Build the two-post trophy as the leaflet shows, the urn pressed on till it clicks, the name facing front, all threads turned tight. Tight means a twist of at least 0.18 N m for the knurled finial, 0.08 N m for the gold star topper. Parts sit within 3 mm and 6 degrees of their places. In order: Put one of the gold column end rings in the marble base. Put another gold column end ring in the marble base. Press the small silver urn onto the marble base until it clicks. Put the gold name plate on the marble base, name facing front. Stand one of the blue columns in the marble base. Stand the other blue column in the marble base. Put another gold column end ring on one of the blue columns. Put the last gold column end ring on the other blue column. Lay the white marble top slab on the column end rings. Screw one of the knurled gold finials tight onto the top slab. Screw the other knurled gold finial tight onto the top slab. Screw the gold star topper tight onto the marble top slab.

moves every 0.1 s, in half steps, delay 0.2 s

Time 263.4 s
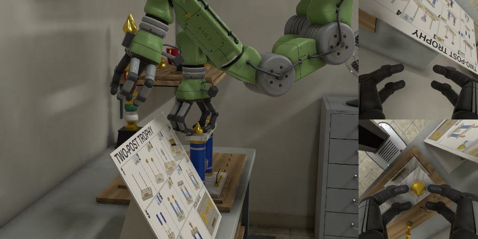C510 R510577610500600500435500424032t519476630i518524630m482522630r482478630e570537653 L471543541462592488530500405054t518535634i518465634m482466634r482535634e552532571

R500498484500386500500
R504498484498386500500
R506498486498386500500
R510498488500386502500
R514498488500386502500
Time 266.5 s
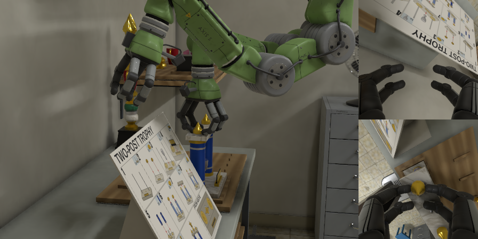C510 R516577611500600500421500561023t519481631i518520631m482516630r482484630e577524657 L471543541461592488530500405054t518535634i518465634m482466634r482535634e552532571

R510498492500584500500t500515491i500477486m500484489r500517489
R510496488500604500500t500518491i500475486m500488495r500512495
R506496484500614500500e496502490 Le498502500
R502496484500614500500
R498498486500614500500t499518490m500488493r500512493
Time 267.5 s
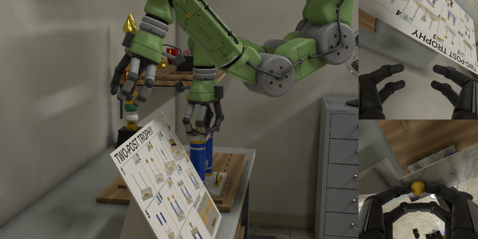C510 R516577603500600500573500569020t517482630i518518630m482506625r482494625e574529652 L471543540462592488530500405054t518535634i518465634m482466634r482535634e552532571

R484498502500616500500r500509495
R484498506500616500500i500478487
R486498510500616500500
R488498512500614500500t501515491i500478487m500492495r500508495
R490498516500614500500
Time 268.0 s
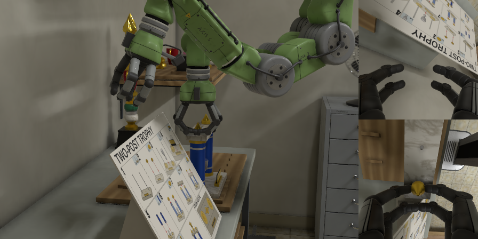C510 R512577602500600500595500470020t518482631i518518630m482506625r482494625e570531650 L471543541462592488530500405054t518535634i518465634m482466634r482535634e552532571

R492498518500616500500t500514492i500479488r500507496
R497498520500616500500m500493495
R501498522498614500500
R503498522498614500500
R507498520500614500500
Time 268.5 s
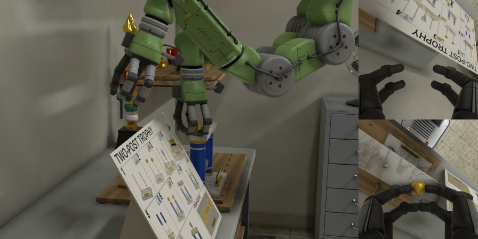C510 R509577606500600500520500402020t518482631i518518631m482506625r482494625e569534651 L471543541462592488530500405054t518535634i518465634m482466634r482535634e552532571

R510498518500614498500
R514498518500614498500
R516498514500616500500t501513492i500480488m500494496r500506496
R518498512500616500500
R520498507500614500500i500480489r500506497
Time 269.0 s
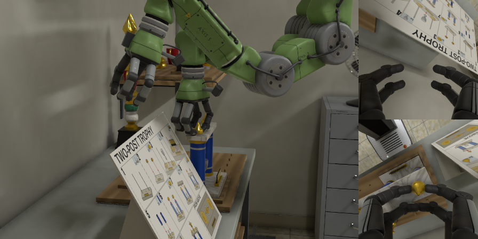C510 R510577610500600500425500434020t518482631i518519631m482506625r482494625e570538654 L471543541462592488530500405054t518535634i518465634m482466634r482535634e552532571

R518498504500610500500i500479488r500506496
R516498500500596500500
R512498500500574500500t499514492i500478487m500492495r500507495
R508498500500542500500
hold
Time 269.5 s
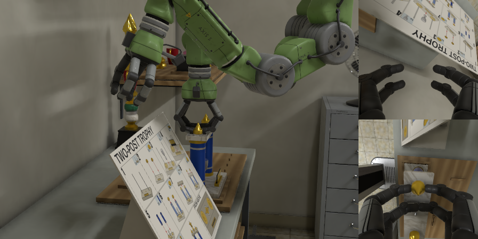C510 R514577611500600500403500525020t520482630i518518631m482506625r482494625e573542654 L471543541461592488530500405054t518535634i518465634m482466634r482535634e552532571

hold
Rr500507496
Rt500511494i500483491m500494496r500506497
Rt500504498i500494498m500498499r500502499
Rt500499500i500500501m500501500r500499500
Rt500499500i500501500
R500500502500494500500t500499500i500502500m500502500r500498500
R498500502500472500500t500498500i500502500m500502500r500498500
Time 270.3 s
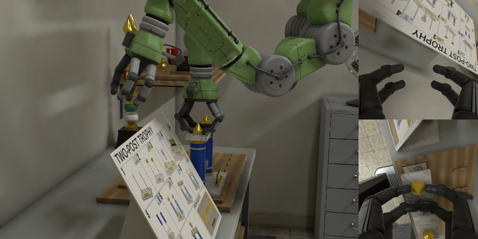C510 R515577611500600500407500536023t519480631i518519631m482507626r482494625e573542654 L471543541462592488530500405054t518535634i518465634m482466634r482535634e552532571

R494500502500444500500t500495500i500506499m500508501r500492501
R490500502500416500500t500494501i500507499m500512503r500488503
R486498502500396500500i500507500m500512504r500488504
R486498498500388500500i500502500r500491504
R488500494500386500500i500498500m500505502
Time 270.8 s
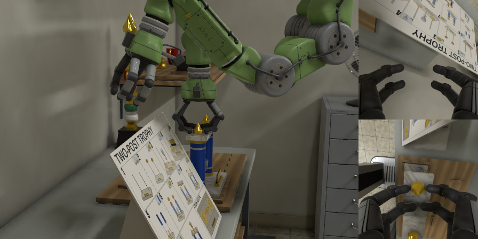C510 R512577611500600500402500478035t519475631i518526630m482518628r482483628e571540654 L471543541462592488530500405054t518535634i518465634m482466634r482535634e552532571

R490500492500386502500t499499500i500496500r500497501
R492500490500386502500t499500499
R496498486500386500500
R498498484500386500500t500501499
R502498484498386502500t501503500
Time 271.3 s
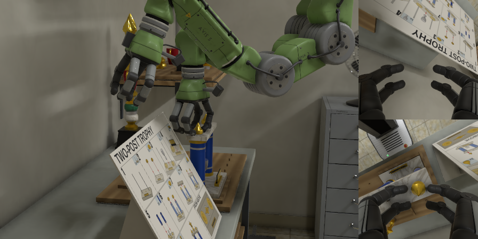C510 R509577609500600500461500408034t518474630i518523630m482522630r482478630e569536652 L471543541462592488530500405054t518535634i518465634m482466634r482535634e552532571

R506498484498386502500
R512498486500386500500
R514498488500386500500
R516498490500386500500
R516498494500386502500
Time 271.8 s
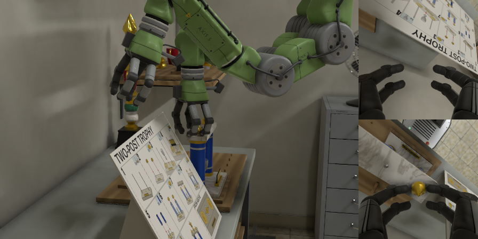C510 R510577604500600500561500421030t519477630i518523630m482523630r482477630e569533650 L471543541462592488530500405054t518535634i518465634m482466634r482535634e552532571

R518498498500386502500
R520498499500386500500
R520498503500386500500
R518498506500386500500
R516498510500388500500
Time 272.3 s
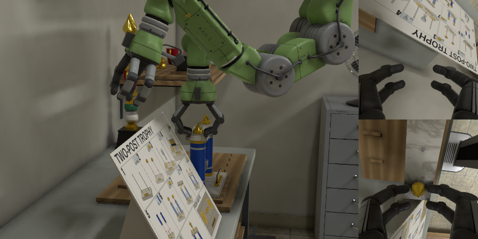C510 R514577603500600500597500525030t519477630i518523630m482523630r482477630e573531651 L471543541462592488530500405054t518535634i518465634m482466634r482535634e552532571

R516500514500386500500
R514500516500386500500
R510498518500386500500
R504498520500386500500
R502500520500386500500
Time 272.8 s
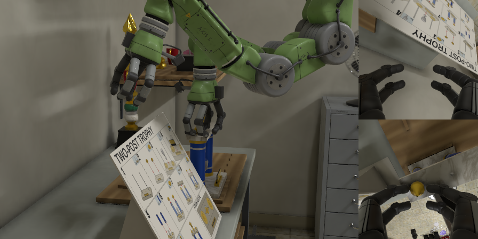C510 R517577605500600500536500593030t519477630i518523630m482523630r482477630e576529654 L471543541462592488530500405054t518535634i518465634m482466634r482535634e552532571

R498500518500386500500
R494498516500390500500
R494498512500404500500
R494498510500426502500
R498498506500458502500
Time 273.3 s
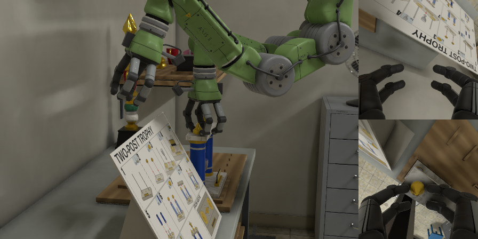C510 R516577610500600500432500574030t519477630i518523630m482523630r482477630e577525657 L471543541462592488530500405054t518535634i518465634m482466634r482535634e552532571

R502500504500486500500
R502498502
hold
Rt500502500i500497500m500498500r500502500
Rt500508500i500492500m500492500r500508500
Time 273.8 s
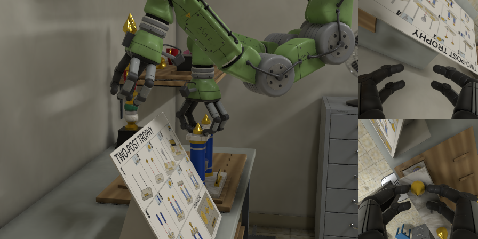C510 R516577611500600500420500560030t519477630i518523630m482523630r482477630e577524657 L471543541462592488530500405054t518535634i518465634m482466634r482535634e552532571

Rt500511500i500488500m500489500r500512500
R502498502500502500500t500499500i500498500m500498500r500502500
R502500502500506500500t500504496i500491494m500494495r500506495
R504502500500528500500t500511492i500482487m500487490r500512490
R508500496500554500500t500516490i500476483m500480486r500519486
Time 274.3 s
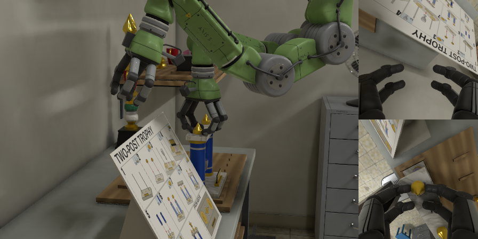C510 R516576611500600500420500561024t519480632i518519632m482515630r482485630e577524657 L471543541461592488530500405054t518535634i518465634m482466634r482535634e552532571

R510496490500580500500i500478486m500485491r500515491
R510496488498600500500t499519490i500475485m500487494r500513494
R508496486498610502500t499518491i500475486
R504496484500612502500
R500498484500612500500t500518490i500475485r500513492
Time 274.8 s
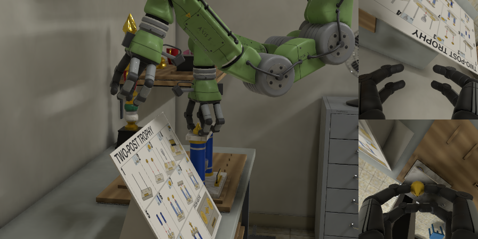C510 R518577608500600499474501597020t519481630i518517629m482506625r482493625e577528656 L471543541462592488530500405054t518535634i518465634m482466634r482535634e552532571

R496498486500610500500
R492498488500610500500
R490498490500612500500t500516491i500476486m500489493r500511493
R488498492500612500500i500477486m500490493
R486498496498612500500i500477487m500490494r500510494
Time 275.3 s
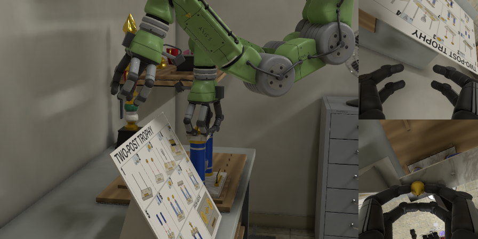C510 R516577604500600500570500572020t518482630i518518630m482506626r482493626e574530652 L471543541461592488530500405054t518535634i518465634m482466634r482535634e552532571

R484498500498610500500t500515491i500478487m500491494
R484498504500610500500r500509494
R486498508500612500500t500514492i500479488m500492495r500508495
R486498510500612500500
R488498514500612500500
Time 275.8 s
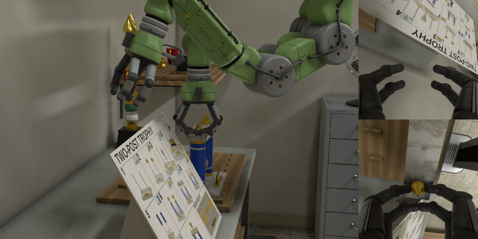C510 R512577602500600500595500467020t519482630i518518630m482506626r482493626e570532650 L471543541462592488530500405054t518535634i518465634m482466634r482535634e552532571

R490498516500610500500
R494498518500610500500
R496498520500612500500
R501498522500612500500
R505498522500610500500
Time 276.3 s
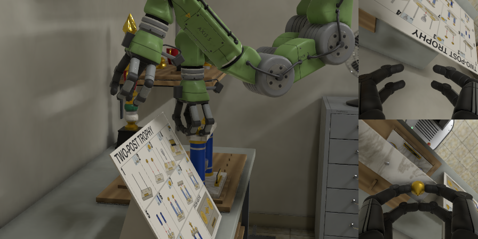C510 R509577605500600500531500405020t519482630i518518631m482506626r482493626e568535651 L471543541462592488530500405054t518535634i518465634m482466634r482535634e552532571

R508498520500610500500
R510498518500612500500
R514498516498610500500
R516498514500608500500
R514498510500592500500
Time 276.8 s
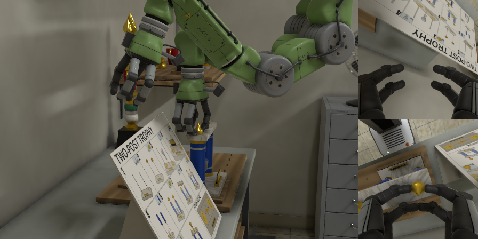C510 R510577610500600500427499432020t519482630i518518631m482506626r482493626e570538653 L471543541462592488530500405054t518535634i518465634m482466634r482535634e552532571

R512498506500572500500
R508498504500540500500
R504498502500514500500
hold
hold
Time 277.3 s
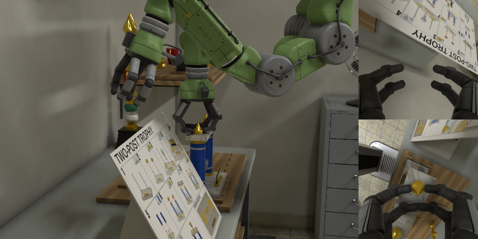C510 R512577611499600500402499478020t519482630i518518631m482506626r482493626e571540654 L471543541461592488530500405054t518535634i518465634m482466634r482535634e552532571

Rt499516491i500475485m500489493r500511493
R504498502500508500500t499517490i500474483m500487491r500513491
R508498502500538500500i500473483
R512498504498564500500
R510498504498550500500
hold
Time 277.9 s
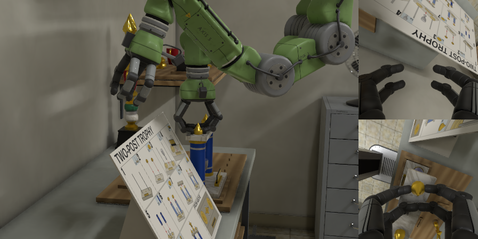C510 R513577611500600500400500503020t518482630i518518631m482506626r482493626e572541654 L471543541462592488530500405054t518535634i518465634m482466634r482535634e552532571

hold
hold
R506498502500530500500
R510498500500554500500
R510498500500542500500
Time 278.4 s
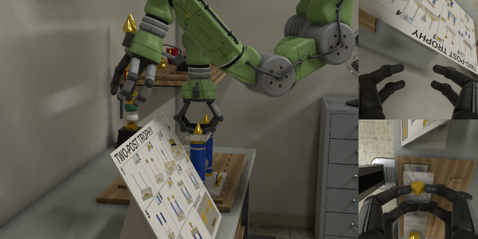C510 R514577611500600500401500513020t518482630i518518630m482506626r482493626e572542654 L471543541462592488530500405054t518535634i518465634m482466634r482535634e552532571

R506498502500518500500
hold
R502498502
Rt501514492i500479488m500490493r500510493
Rt500505498i500492497m500496498r500504498
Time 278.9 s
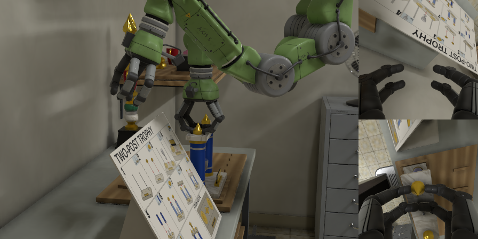C510 R515577611500600500407500536020t518482630i518518631m482506626r482493626e573542654 L471543541462592488530500405054t518535634i518465634m482466634r482535634e552532571

R502498502500500500500t500499500i500500501m500501500r500499500
Rt500499500i500501500
R502498502500496500500t500498499i500501499m500502500r500498500
R500500502500474500500t500498499i500502499m500503500r500497500
R494498504500446500500t500495500i500505499m500508501r500492501
R490498502500418500500t500494501i500506500m500512503r500488503
R486498500500398500500t500498500m500512503r500489503
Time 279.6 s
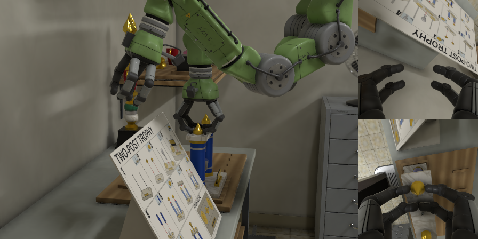C510 R514577611500600500403500523026t518478630i518520630m482509626r482491626e572541654 L471543541462592488530500405054t518535634i518465634m482466634r482535634e552532571

R486498498500390500500t500501500i500501500m500508503r500492503
R488498496500390502500i500498500m500505502
R490498492498388502500
R492498488500390500500r500498501
R494498488500406500500
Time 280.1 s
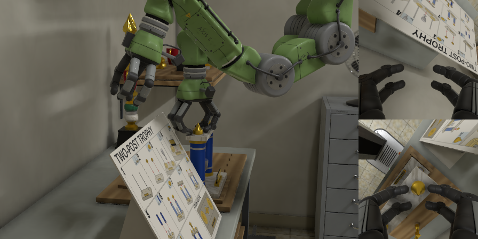C510 R510577610500600500425500434032t518476630i518524630m482522630r482479630e570538653 L471543541462592488530500405054t518535634i518465634m482466634r482535634e552532571

R498498492500428502500
R502498496498460502500
R504498500500486500500
hold
hold
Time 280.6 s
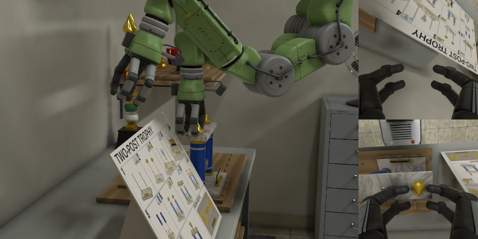C510 R509577608500600500480500402030t518477630i518523630m482522630r482477630e569536652 L471543541462592488530500405054t518535634i518465634m482466634r482535634e552532571

Rt501503500i500497500m500498500r500503500
R502498502500502500500t501509500i500492500m500492500r500508500
Rt500507500i500494500m500494500r500507500
R502498502500502500500t500503498i500494497m500495498r500505497
Rt500507494i500485491m500488492r500512492
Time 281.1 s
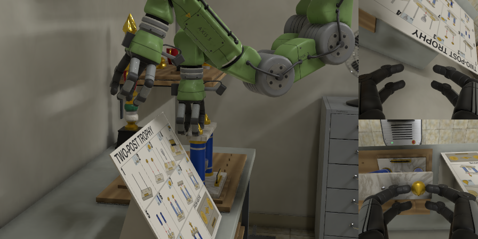C510 R509577608500600500479500402023t519481631i518520631m482517630r482483631e569536652 L471543541462592488530500405054t518535634i518465634m482466634r482535634e552532571

R502500502500504502500t500513490i500476484m500481486r500519486
R502498506498520502500t500514492
R504496508498532500500t500517491i500474485m500487494r500513494
R504496506500524500500t500518491m500488496
hold
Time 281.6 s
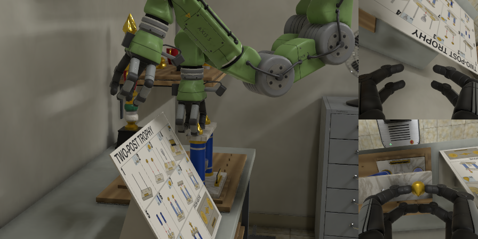C510 R509577608500600500467500406020t519482629i518519629m482506622r482494623e569537652 L471543541462592488530500405054t518535634i518465634m482466634r482535634e552532571

Rr500512493
hold
R502498502
hold
R502498502500508500500
R506498508500540500500
R508498510498566500500
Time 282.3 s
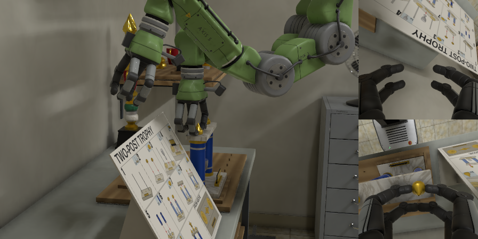C510 R509577609500600500463500407020t519483630i518519630m482505625r482494625e569537652 L471543541462592488530500405054t518535634i518465634m482466634r482535634e552532571

R504498510500550500500
R500498508500522500500
hold
Ri500473483m500488492r500513491
R502498504500500500500
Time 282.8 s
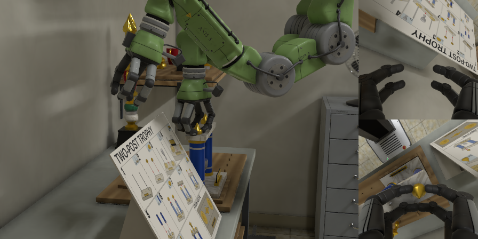C510 R510577609500600500435500424018t519484630i518519630m482505625r482494625e570538653 L471543540461592488530501405054t518535634i518465634m482466634r482535634e552532571

hold
hold
hold
Rt500513492i500476486m500490493r500511493
Rt500506497i500489496m500495498r500505498
Rt500499500i500499500m500500501r500500501
